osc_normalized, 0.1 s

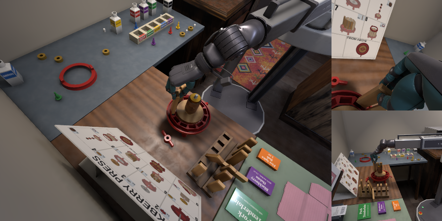R 665 -475 189, 1 -2 -100, 45 -89 2, 8, tips 15 35 121, 23 58 122, 6 57 123, -8 29 72, -16 30 63. Base. Camera 1023 -443 641, -53 -9 -85, -33 94 10

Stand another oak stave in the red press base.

[0.003, 0.003, -0.007, 0.000, 0.000, 0.000, 1.00, 0.000, 0.000, 0.000, 0.000, 0.000, 0.000, 0.000, 0.000, 0.000, 0.000, 0.000, 0.000, 0.000, 0.000, 0.000, 0.000, 0.000, 0.000]
